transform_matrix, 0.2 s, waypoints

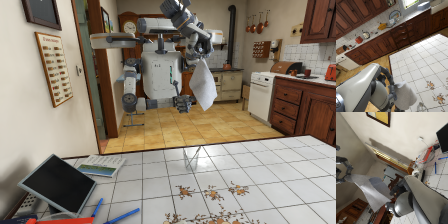R 463 99 1063, 74 62 24, 64 -77 1, 10, tips 15 29 124, 15 64 125, 6 44 74, -10 40 66, -21 39 60. L 501 114 1227, 18 4 -98, 17 -98 -1, 0, tips 17 -37 106, 21 -51 108, 7 -45 63, -10 -43 56, -22 -41 51. Camera 1191 -105 1260, -94 11 -32, 13 99 -4
right matrix: -0.195 0.641 0.742 0.463 -0.147 -0.767 0.624 0.099 0.970 0.013 0.243 1.063; gripper: 0.010; thumb: 0.015 0.029 0.124; index: 0.015 0.064 0.125; middle: 0.006 0.044 0.074; ring: -0.010 0.040 0.066; little: -0.021 0.039 0.060
left matrix: 0.968 0.175 0.178 0.501 0.171 -0.985 0.038 0.114 0.182 -0.006 -0.983 1.227; gripper: 0.000; thumb: 0.017 -0.037 0.106; index: 0.021 -0.051 0.108; middle: 0.007 -0.045 0.063; ring: -0.010 -0.043 0.056; little: -0.022 -0.041 0.051

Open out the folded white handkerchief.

right matrix: -0.195 0.641 0.742 0.464 -0.147 -0.767 0.624 0.100 0.970 0.013 0.243 1.064; middle: 0.006 0.043 0.074
left thumb: 0.018 -0.044 0.103; index: 0.021 -0.044 0.104; ring: -0.011 -0.043 0.055; little: -0.021 -0.041 0.051
